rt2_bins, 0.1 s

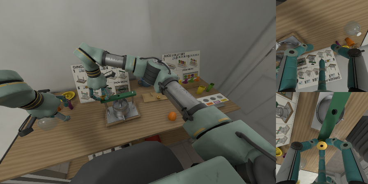R 511 73 212, 0 0 -100, -99 13 0, 24, tips 0 -20 146, 18 9 146, -18 10 146. L 439 252 231, 37 3 -93, -16 99 -3, 56, tips 0 36 147, 31 -18 146, -31 -18 147. Base. Head -16 43. Camera 106 -20 594, 70 -20 -69, -27 -96 0

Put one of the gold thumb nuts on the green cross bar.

0 128 128 128 128 128 128 238 128 127 129 129 129 128 126 128 129 128 128 128 128 128 128 155 128 128 128 128 128 128 128 128 128 128 128 128 128 128
